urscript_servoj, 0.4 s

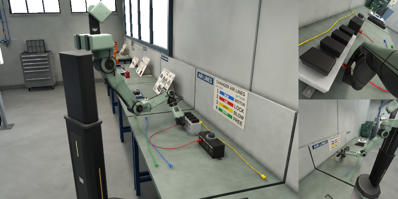R joints 8 27 73 -36 -103 110, 631 -200 36, 19 -5 -98, -51 -86 -5, 2, tips 23 40 128, 24 68 132, 8 54 76, -14 52 67. Torso joints 725. Base. Camera -817 -1240 848, 68 66 -32, 69 -73 -3
servoj([0.1313, 0.4690, 1.2692, -0.6265, -1.7917, 1.9181])
rq_move(251)
set_thumb([0.023, 0.040, 0.128])
set_index([0.024, 0.068, 0.132])
set_middle([0.008, 0.054, 0.076])
set_ring([-0.014, 0.052, 0.067])
set_torso([0.725])
set_base([0.000, 0.000, 0.0000])

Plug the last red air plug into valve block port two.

servoj([0.1392, 0.5417, 1.1428, -0.6219, -1.7626, 1.9808])
rq_move(255)
set_thumb([0.026, 0.060, 0.117])
set_index([0.029, 0.048, 0.118])
